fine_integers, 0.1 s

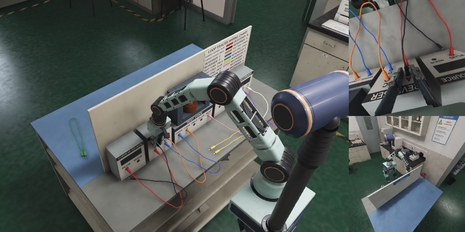R 574 132 960, 15 0 -99, 3 100 0, 25. Base. Camera -182 735 2096, 52 -49 -70, -69 -72 0
57423,13164,95961,413,29938,41,2517,0,0,0

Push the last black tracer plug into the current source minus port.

57138,13299,97261,407,29996,-50,2595,0,0,0
